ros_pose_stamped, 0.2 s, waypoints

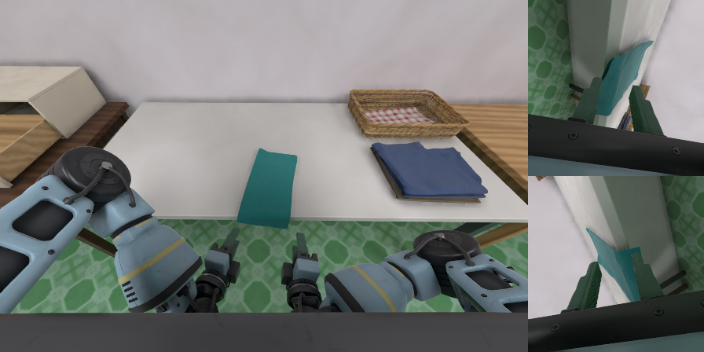R 376 -94 37, 92 -9 -39, -38 15 -91, 40. L 393 81 33, 90 -23 -37, 37 -7 93, 36. Base. Head 0 50. Camera 191 0 545, 64 0 -77, 0 -100 0
right_pose: {position: {x: 0.3763, y: -0.0945, z: 0.0367}, orientation: {x: -0.525, y: 0.648, z: -0.386, w: 0.394}}
right_gripper: {position: 0.0395}
left_pose: {position: {x: 0.3933, y: 0.0809, z: 0.0331}, orientation: {x: 0.650, y: 0.514, z: 0.338, w: 0.446}}
left_gripper: {position: 0.0359}
base: {forward: 0.0000, left: 0.0000, turn_left: 0.000}
head: {pan: -0.002, tilt: 0.872}

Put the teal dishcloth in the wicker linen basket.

right_pose: {position: {x: 0.3730, y: -0.0723, z: 0.0149}, orientation: {x: -0.532, y: 0.607, z: -0.423, w: 0.412}}
left_pose: {position: {x: 0.3966, y: 0.0782, z: 0.0220}, orientation: {x: 0.636, y: 0.504, z: 0.352, w: 0.467}}
